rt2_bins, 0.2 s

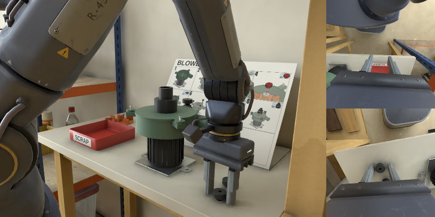R 424 -312 16, 0 0 -100, 3 100 0, 42. L 255 162 180, 0 0 -100, 0 100 0, 42. Base. Camera -8 -564 304, 70 68 -23, 69 -72 0

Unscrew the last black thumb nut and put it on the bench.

0 128 128 132 128 128 128 158 128 128 128 128 128 128 157 128 128 128
